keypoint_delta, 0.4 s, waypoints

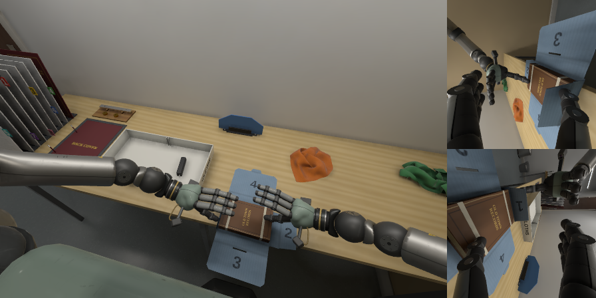R 134 587 261, -86 34 38, -31 -94 14, 126, tips 0 -73 146, 23 74 147, 0 74 147, -23 74 147. L -5 569 237, 89 37 -27, -35 93 11, 126, tips 0 76 144, 23 -74 147, 0 -74 146, -23 -74 147. Base. Camera 699, 0 76 66, 100 0 0

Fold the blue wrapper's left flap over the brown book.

R500503499498495500502504500t500489495i500500500m500500501r500500500 L514526514524475482487463489t500499501i500501500m500500500r500500500 B500500500
